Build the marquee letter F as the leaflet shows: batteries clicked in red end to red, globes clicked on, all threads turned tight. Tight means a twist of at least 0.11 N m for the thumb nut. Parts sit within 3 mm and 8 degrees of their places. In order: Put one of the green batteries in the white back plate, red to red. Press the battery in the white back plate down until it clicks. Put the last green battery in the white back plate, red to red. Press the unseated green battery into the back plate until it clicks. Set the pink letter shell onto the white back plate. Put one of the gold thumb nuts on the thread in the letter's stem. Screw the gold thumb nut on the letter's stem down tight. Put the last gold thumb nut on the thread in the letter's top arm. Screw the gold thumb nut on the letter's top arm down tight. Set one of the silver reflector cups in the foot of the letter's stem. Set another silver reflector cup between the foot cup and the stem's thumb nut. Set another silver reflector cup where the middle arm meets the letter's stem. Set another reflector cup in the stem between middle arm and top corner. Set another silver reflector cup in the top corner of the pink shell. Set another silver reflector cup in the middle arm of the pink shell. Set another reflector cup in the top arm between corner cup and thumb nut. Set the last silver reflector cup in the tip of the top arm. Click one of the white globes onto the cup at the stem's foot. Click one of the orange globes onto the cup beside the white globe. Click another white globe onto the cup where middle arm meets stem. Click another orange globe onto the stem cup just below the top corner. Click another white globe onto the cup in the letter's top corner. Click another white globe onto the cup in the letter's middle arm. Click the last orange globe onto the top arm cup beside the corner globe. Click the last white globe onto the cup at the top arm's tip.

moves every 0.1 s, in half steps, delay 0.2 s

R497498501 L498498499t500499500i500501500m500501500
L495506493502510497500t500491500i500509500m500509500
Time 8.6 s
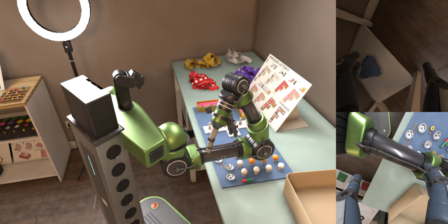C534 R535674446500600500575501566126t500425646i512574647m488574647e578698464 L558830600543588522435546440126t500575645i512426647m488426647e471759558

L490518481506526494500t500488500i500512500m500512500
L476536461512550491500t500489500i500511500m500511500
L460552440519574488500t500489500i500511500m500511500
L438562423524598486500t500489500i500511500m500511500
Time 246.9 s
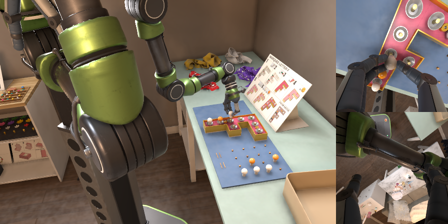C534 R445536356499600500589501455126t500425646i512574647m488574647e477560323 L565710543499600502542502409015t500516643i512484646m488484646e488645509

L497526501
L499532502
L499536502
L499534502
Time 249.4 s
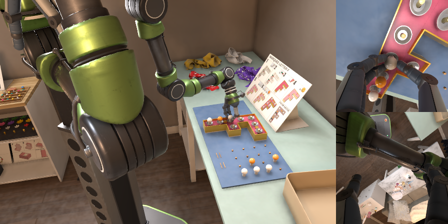C534 R445536356499600500589501455126t500425646i512574647m488574647e477560323 L565716543499600502542502409018t500518644i512482646m488482646e488645509

L502442480m500499499
L504440456t500502501i500498500m500498500
L510456418t500503501i500498500
L514476386t500504501i500498500m500498500
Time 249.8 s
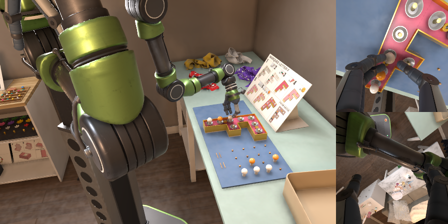C534 R445536356499600500589501455126t500425646i512574647m488574647e477560323 L565708541499600502542502409023t500519644i512480646m488480646e487645508

L520494364t500503501m500498500
L521502355t500502501
L522508353t500502501
L522510353
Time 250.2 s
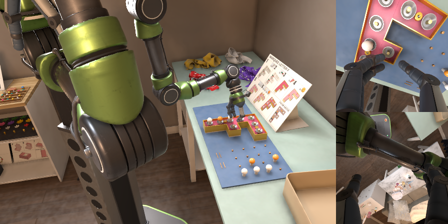C534 R445536356499600500589501455126t500425646i512574647m488574647e478560323 L568706521499600502542503409028t500523645i512478646m488477646e482646502

L521512355
L521514355
L522520356
L523524359
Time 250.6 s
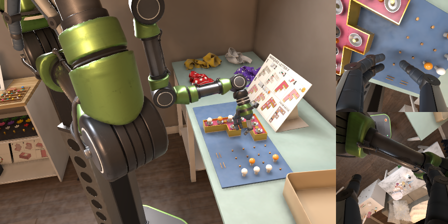C534 R445536356499600500589501455126t500425646i512574647m488574647e477560323 L571707497498600503542503409030t500524646i512478646m488477646e479646500

L522532370
L519538386
L512540419
L506536448
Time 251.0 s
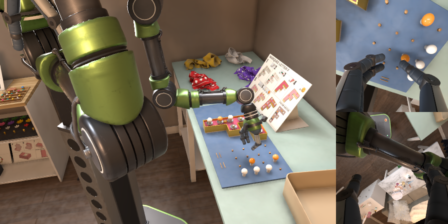C534 R445536356499600500589501455126t500425646i512574647m488574647e477560323 L575712475499600503542503409030t500524646i512478646m488477646e482646498

L502526476
hold
L500504500501502498500
L499500502
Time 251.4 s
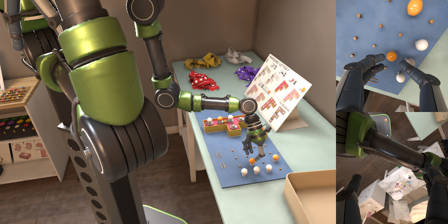C534 R445536356499600500589501455126t500425646i512574647m488574647e477560323 L575717468499600502542502409030t500524646i512478646m488477646e484646497

hold
L499498502500500500500
L499512502
L499534502497498501500
L499546502
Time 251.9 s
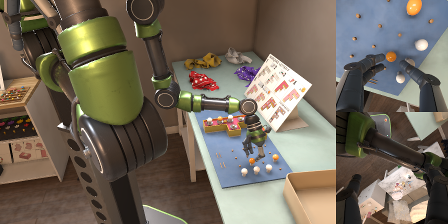C534 R445536356499600500589501455126t500425646i512574647m488574647e477560323 L575717468499600503542503409030t500524646i512478646m488477646e485646497

L499542502
L499528502
L499516502
hold
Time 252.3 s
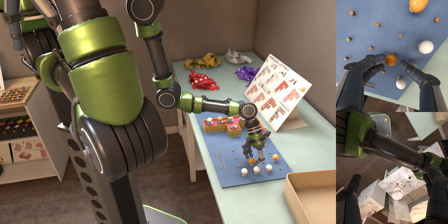C534 R445536356499600500589501455126t500425646i512574647m488574647e477560323 L576724468499600502542502409030t500524646i512478646m488477646e486646497

hold
hold
hold
Lt500495500i500504501m500504501
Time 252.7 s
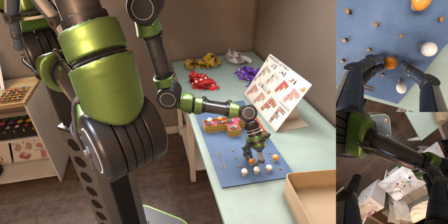C534 R445536356499600500589501455126t500425646i512574647m488574647e477560323 L576725468499600502542502409030t500524646i512478646m488477646e486645497

hold
Lt500494500i500505500m500504500
Lt500494500i500506500m500506500
Lt500494500i500506500m500506500
Lt500499500i500501500m500501500
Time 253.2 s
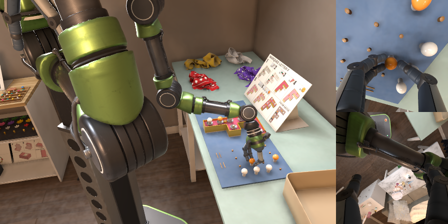C534 R445536356499600500589501455126t500425646i512574647m488574647e477560323 L576725468499600502542502409020t500518646i512482647m488481647e486646497

Lt500488495i500509496m500509496
Lt500477488i500518491m500517492
Lt500470483i500524488m500523489
Lt500472484
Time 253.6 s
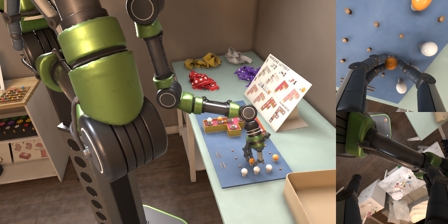C534 R445536356499600500589501455126t500425646i512574647m488574647e477560323 L575725468499600502542502409016t500516645i512484647m488483646e486646497

L497486501t500473485i500524489m500523489
L496464502
L499442522
L501430558
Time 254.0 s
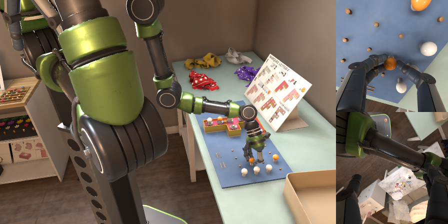C534 R445536356499600500589501455126t500425646i512574647m488574647e477560323 L575724468499600502542502409014t500515644i512483646m488483646e486646497

L503434599
L503448631
L501464651
L504476659
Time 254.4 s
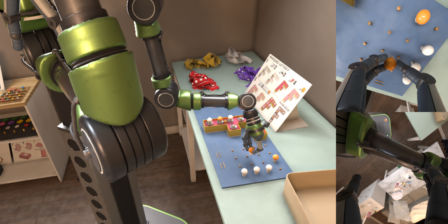C534 R445536356499600500589501455126t500425646i512574647m488574647e477560323 L576713481499600501542502409014t500514644i512483646m488483646e483646499

L503484663
L503488663
L502490665
L502494665
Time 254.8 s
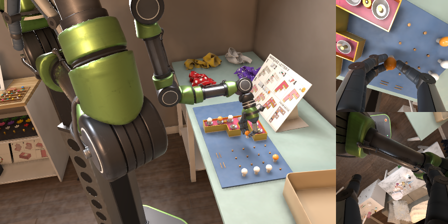C534 R445536356499600500589501455126t500425646i512574647m488574647e477560323 L577710506499600501542501409014t500514644i512483646m488483646e487645502

L504496659
L503498647
L501498623
L500498592
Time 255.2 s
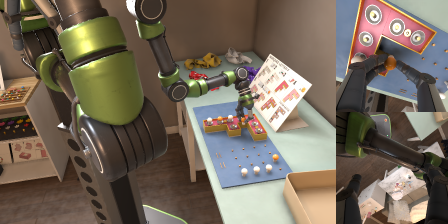C534 R445536356499600500589501455126t500425646i512574647m488574647e477560323 L579709532499600501542501409014t500514644i512483646m488483646e495643509

L500498560
L498498531t500474486m500524489
hold
hold
